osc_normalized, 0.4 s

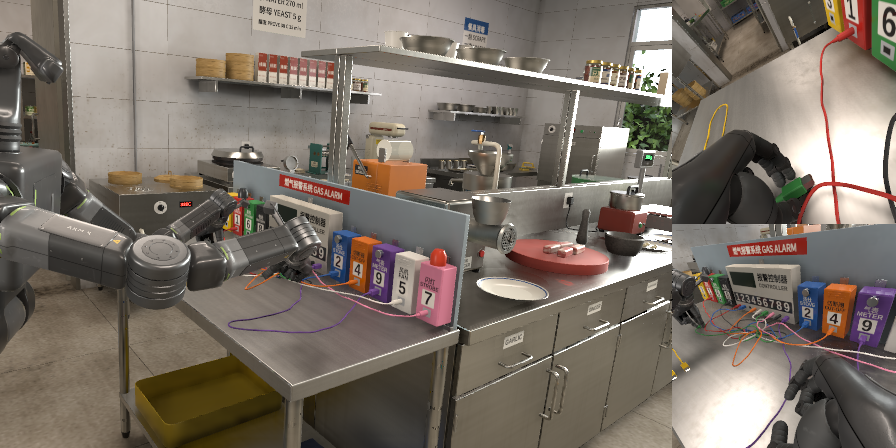R 576 18 133, -48 47 -74, 71 71 0, 14, tips 17 27 106, 17 67 108, 6 43 74, -10 40 66, -22 39 59. L 452 611 18, 15 2 -99, 57 -82 7, 18, tips 15 -30 125, 24 -63 125, 7 -63 125, -10 -41 66, -21 -39 60. Base. Camera 417 -1169 526, 24 95 -21, 97 -23 6

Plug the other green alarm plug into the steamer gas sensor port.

[0.000, 0.000, 0.000, 0.000, 0.000, 0.000, 0.72, 0.000, 0.000, 0.000, 0.000, 0.000, 0.000, 0.000, 0.000, 0.000, 0.000, 0.000, 0.000, 0.000, 0.000, 0.000, 0.002, -0.001, -0.020, 0.000, 0.000, 0.000, 0.63, 0.000, -0.006, 0.000, 0.000, 0.000, 0.000, 0.000, 0.000, 0.000, 0.000, 0.000, 0.000, 0.000, 0.000, 0.000, 0.000, 0.000, 0.000]
